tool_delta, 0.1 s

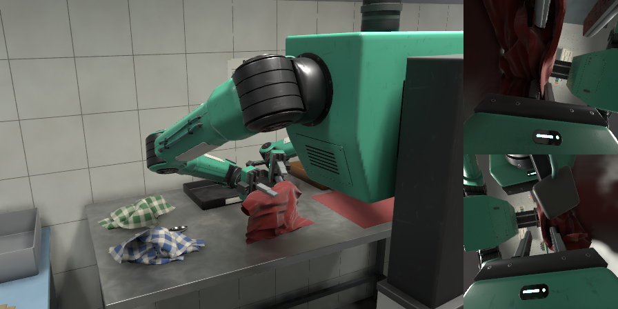R 159 433 1227, 10 15 -98, -8 99 14, 39. L 116 453 1128, 70 17 -69, 8 -98 -15, 6. Base. Camera 567, -1 27 96, 100 3 0

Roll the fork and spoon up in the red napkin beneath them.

R498502496499500501501 L498501501500499502497 B500500500
